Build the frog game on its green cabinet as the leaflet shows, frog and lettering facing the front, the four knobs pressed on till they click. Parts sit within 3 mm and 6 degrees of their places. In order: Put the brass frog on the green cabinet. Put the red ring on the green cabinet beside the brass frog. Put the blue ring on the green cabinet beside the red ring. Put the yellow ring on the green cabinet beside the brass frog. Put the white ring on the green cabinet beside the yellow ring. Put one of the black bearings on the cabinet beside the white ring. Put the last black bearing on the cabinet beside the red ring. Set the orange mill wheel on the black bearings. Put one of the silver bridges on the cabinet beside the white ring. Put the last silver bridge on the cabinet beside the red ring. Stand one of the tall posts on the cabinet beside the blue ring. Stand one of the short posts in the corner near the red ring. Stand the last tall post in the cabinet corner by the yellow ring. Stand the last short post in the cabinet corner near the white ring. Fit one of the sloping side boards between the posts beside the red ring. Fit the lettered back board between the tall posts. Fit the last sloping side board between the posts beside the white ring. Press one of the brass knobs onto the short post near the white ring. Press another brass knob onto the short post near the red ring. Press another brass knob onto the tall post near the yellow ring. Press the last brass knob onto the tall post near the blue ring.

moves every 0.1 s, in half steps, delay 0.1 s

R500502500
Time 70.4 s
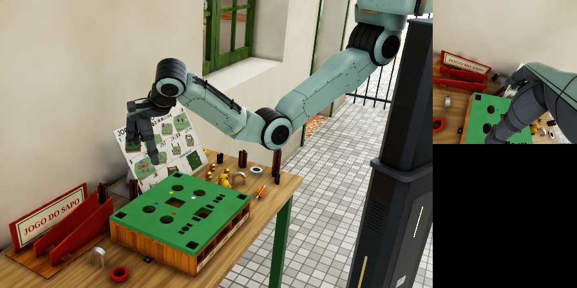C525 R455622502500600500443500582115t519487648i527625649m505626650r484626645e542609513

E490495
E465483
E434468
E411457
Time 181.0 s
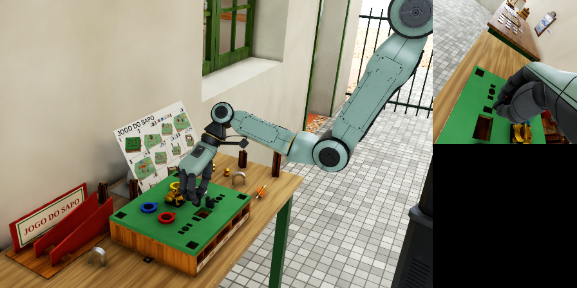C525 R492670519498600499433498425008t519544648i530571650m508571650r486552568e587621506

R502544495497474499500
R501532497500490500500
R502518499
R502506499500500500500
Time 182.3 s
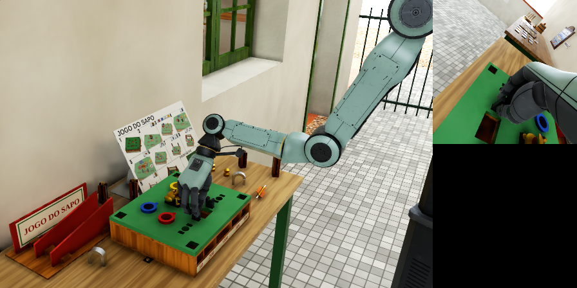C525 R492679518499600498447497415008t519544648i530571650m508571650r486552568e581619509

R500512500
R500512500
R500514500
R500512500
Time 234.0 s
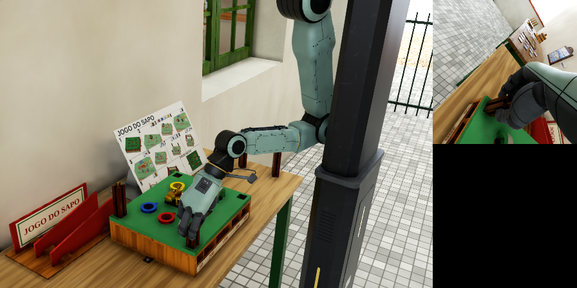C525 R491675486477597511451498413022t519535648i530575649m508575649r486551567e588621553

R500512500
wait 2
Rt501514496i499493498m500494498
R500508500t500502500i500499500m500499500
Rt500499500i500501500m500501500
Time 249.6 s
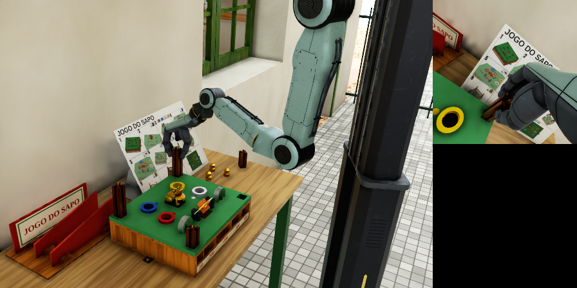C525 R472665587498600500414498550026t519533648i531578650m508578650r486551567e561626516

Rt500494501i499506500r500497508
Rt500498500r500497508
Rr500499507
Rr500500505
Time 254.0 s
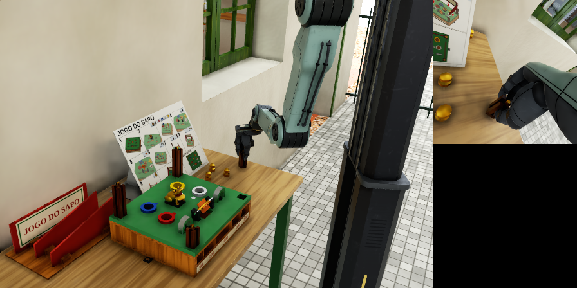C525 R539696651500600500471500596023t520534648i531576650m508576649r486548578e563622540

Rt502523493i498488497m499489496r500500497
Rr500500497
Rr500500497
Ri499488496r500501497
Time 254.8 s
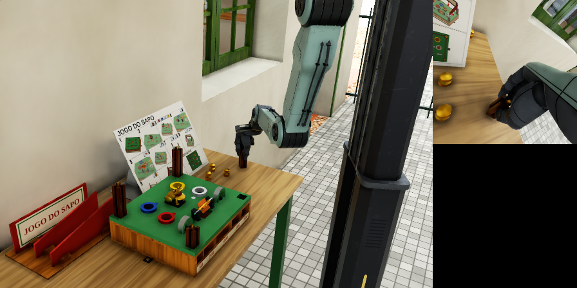C525 R539696651500600500471500596022t519535648i531576650m508576649r486549570e563622540

R499438487500490500500
R499424473500484500500r500502499
R497422445500480500500
R493432419500478500500
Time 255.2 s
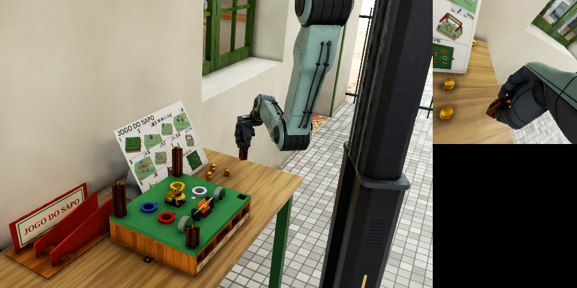C525 R538683648500600501465499594022t519535648i531576650m508576649r486551568e564623536

R492450400500476500500
R491466390498476501500
R490482385498478501500
R490492385498478501500
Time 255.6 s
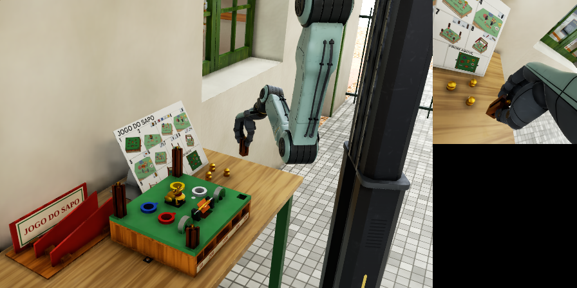C525 R536670627500600502449498586022t519535648i531576650m508576649r486552568e566626518

R488498385498476501500
R489502383498476501500
R491504383498476501500
R491504383498476499500
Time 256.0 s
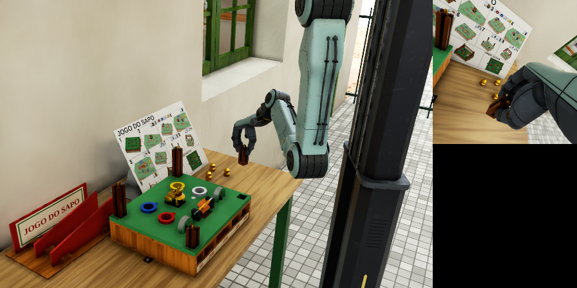C525 R534668602499600501435498576022t519535648i531576650m508576649r486552568e568626497

R489504383498476499500
R489504383498478501500
R491504383498478501500
R492504386498476501500
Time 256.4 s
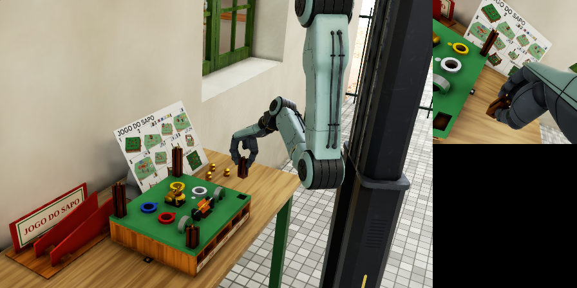C525 R532668576499600501423498564022t519535648i531576650m508576649r486552568e572620476

R492504402498480501500
R492506425498486501500
R495516457498492501500
R498524483
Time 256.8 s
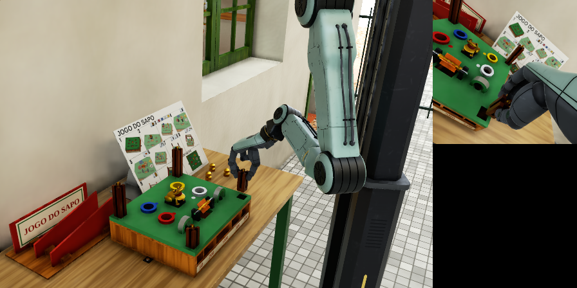C525 R530669555498600500415498552022t519535648i531576650m508576649r486552568e577612459

R501518498498498499500
hold
R500502500500500500500
hold
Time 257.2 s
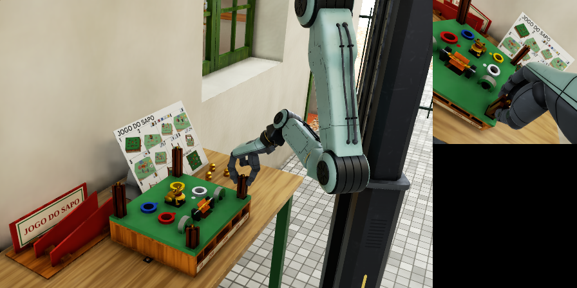C525 R530672553498600500413499550022t519535648i531576650m508576649r486552568e577612458

hold
hold
hold
R500504500
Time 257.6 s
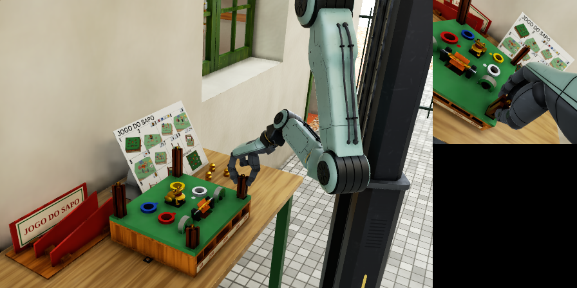C525 R530672553498600500414499550022t519535648i531576650m508576649r486552568e578612458

R500508500
R500512500
R500512500502500499500
R500512500
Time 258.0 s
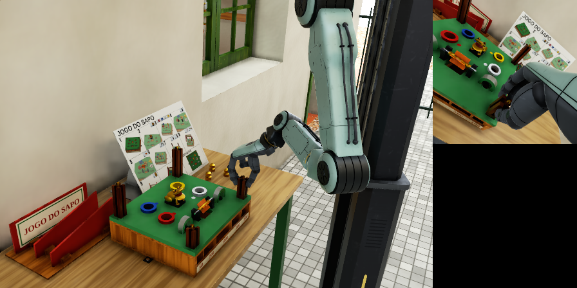C525 R530673553498600500414499550022t519535648i531576650m508576649r486552568e578612458

R500514500
R500514500
R500512500
R500512500
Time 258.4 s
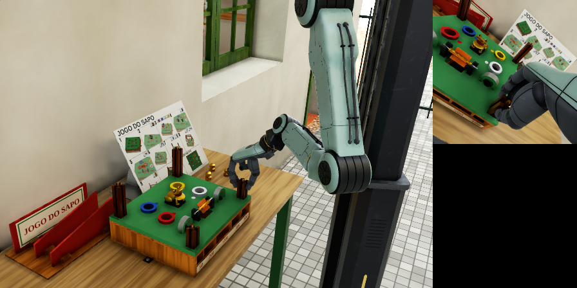C525 R530676553499600501414499550022t519535648i531576650m508576649r486552568e578612458

R500510500
hold
hold
Rt502514496i499493498m500494498
R500508500t500502500i500499500m500499500
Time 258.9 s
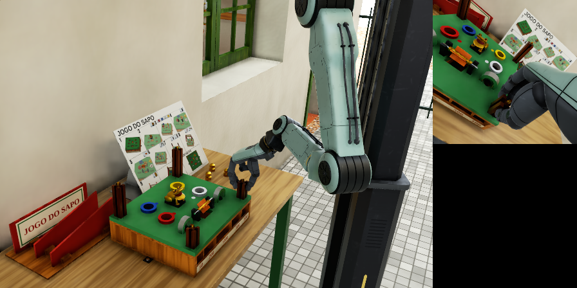C525 R530677553499600501414498550022t519535648i531576650m508576649r486552568e578612458

Rt500499500i500501500m500501500
hold
Rt500500499i500501500m500501500
Rt500499500i500501500m500501500
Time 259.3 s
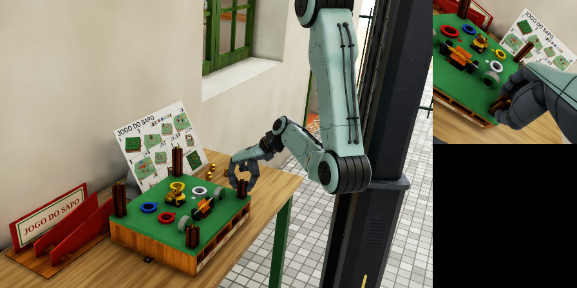C525 R530677553499600501414499550026t519533648i531578650m508578650r486552568e578612458

Rt500496500i500504500m500504500
Rt500494501i500507500m500507500r500498505
Ri500506500m500506500r500497508
Rt501498500m500503500r500497508
R500498500r500499506
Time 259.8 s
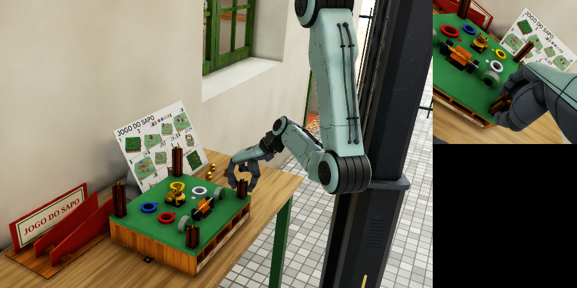C525 R530677553499600501414499550037t519528649i531584650m508584650r486550572e578612458

R500480500t500499500i500501500m500501500r500500504
R498458501t500499500r500500503
R492436512500496500500
R482424526498490499500
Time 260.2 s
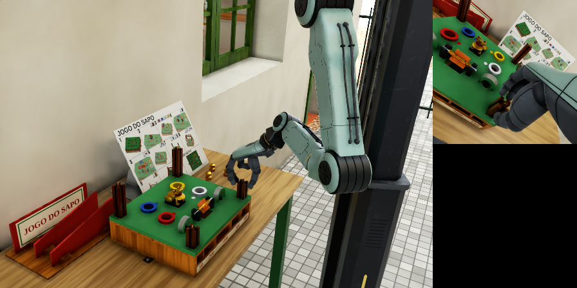C525 R530672553499600501414499550039t519527648i531585650m508585650r486549579e579611458

R459438543498482499500
R438460558500478500500
R424472550499480502500
R416476525498484501500
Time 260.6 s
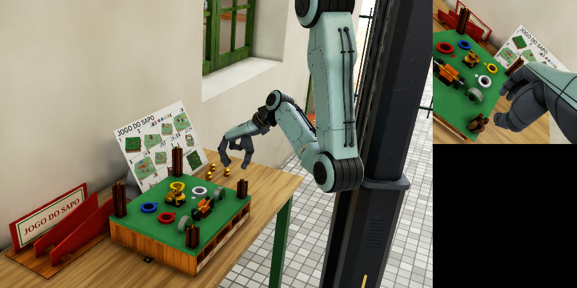C525 R522659561499600501408499540040t519527648i531585650m508586650r486549579e579619474

R414480505498488499500
R416480489
R418482475
R420486467
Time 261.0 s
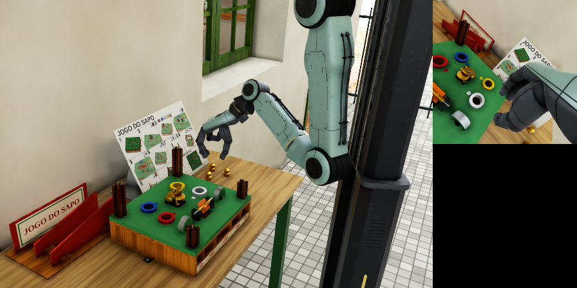C525 R503653564500600500405500531040t519527648i531585650m508586650r486549579e579624492

R424492460501502502500
R428498453499504502500
R427502449499504502500
R426502446499504502500
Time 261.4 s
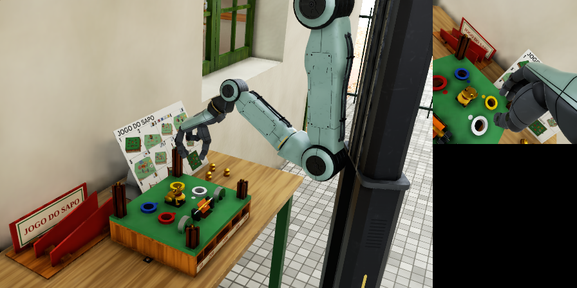C525 R486651555500600500405500533040t519527648i531585650m508586650r486549579e579625500

R422502445499506502500
R416504444499506502500
R407502439499506502500
R400502435499506502500
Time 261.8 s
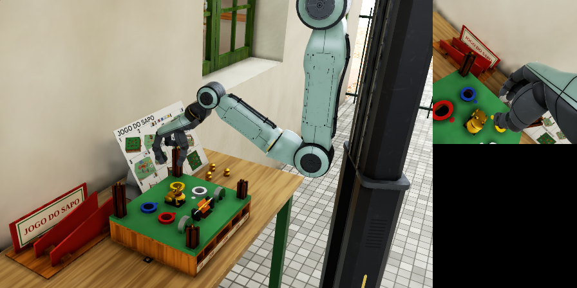C525 R468651543500600501407500537040t519527648i531585650m508586650r486549579e572626508

R396502432499506502500
R395502429499506502500
R395502429499506502500
R396508432498506501500
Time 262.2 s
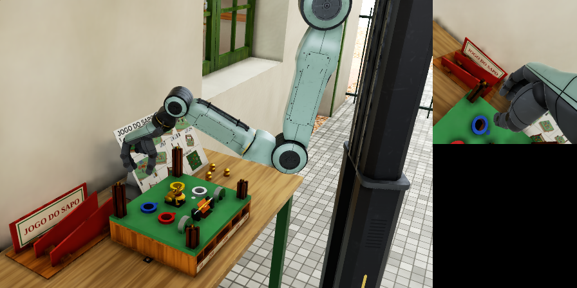C525 R445651528500600501409500541040t519527648i531585650m508586650r486549579e554626511

R401528439498508499500
R409550452500508500500
R421570476499506502500
R435582496499506502500
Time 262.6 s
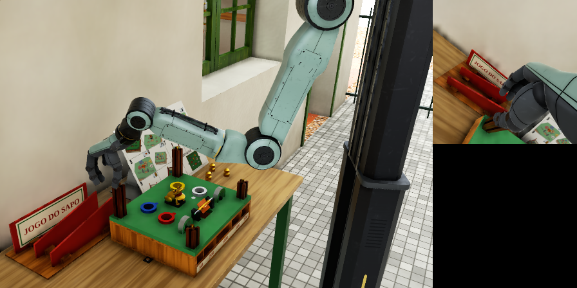C525 R425655515501600500411501546040t519527648i531586650m508586650r486549579e535621508

R445582505499506502500
R452572508499506502500
R467554507
R480538505499502502500
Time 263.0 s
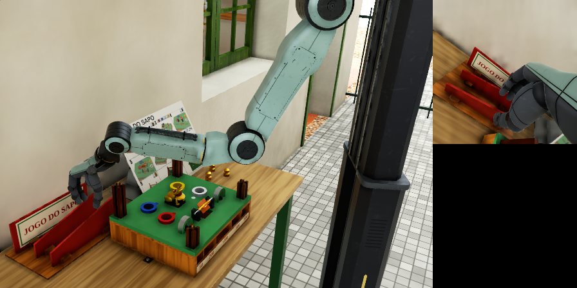C525 R411671513501600500413501550040t519527648i531586650m508586650r486549579e523617507

R492524506
hold
hold
hold
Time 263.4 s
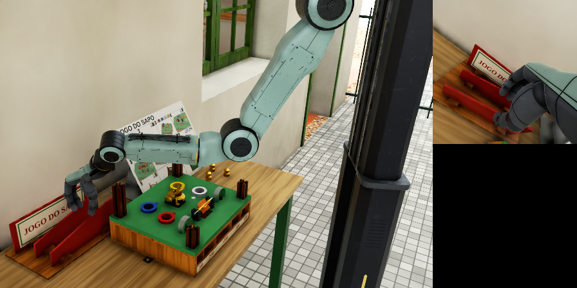C525 R407678514501600500414500551040t519527648i531586650m508586650r486549579e521616507

hold
hold
R500514500t500502500i500497500m500498500
R500528500t500505500i500495500m500495500
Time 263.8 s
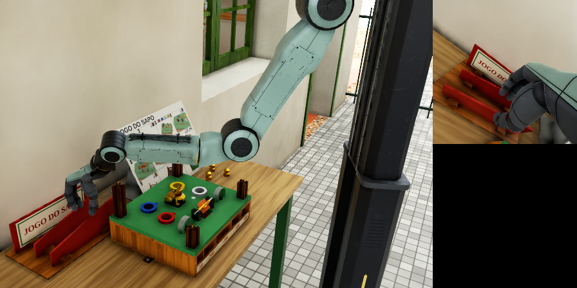C525 R407678514500600500414500551040t519527648i531586650m508586650r486549579e521616507

R502542501i500495500
R501548498t500504500i500495500m500495500
R501544498t500503500i500495500m500495500
R500536500t500503500i500495500m500495500
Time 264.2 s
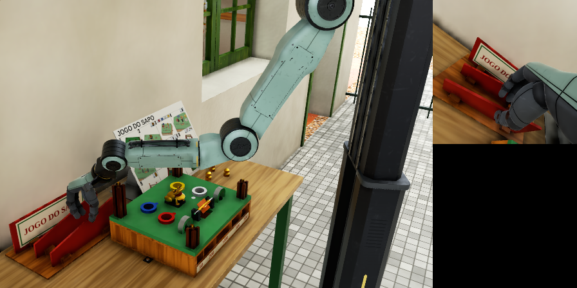C525 R407686514501600500414500551030t520532648i531580650m508581650r486549579e520615507

R500526500t500503500i500495500m500495500
R500516500t500504500i500495500m500495500
Ri500495500m500495500
R500504500t500504500i500495500m500495500
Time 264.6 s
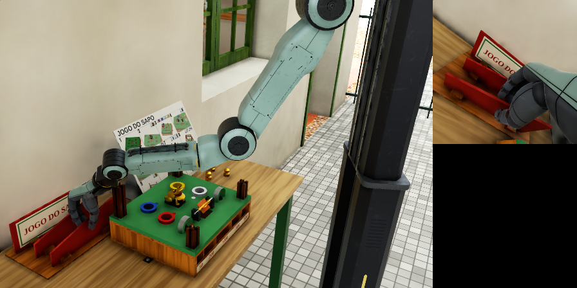C525 R407691514500600500414500551022t520534648i531575650m508575650r486549579e519615507

Rt500504500i500494500m500495500
Rt500504500i500494500m500495500
Rt500504500i500494500m500495500
Rt500504500i500494500m500495500
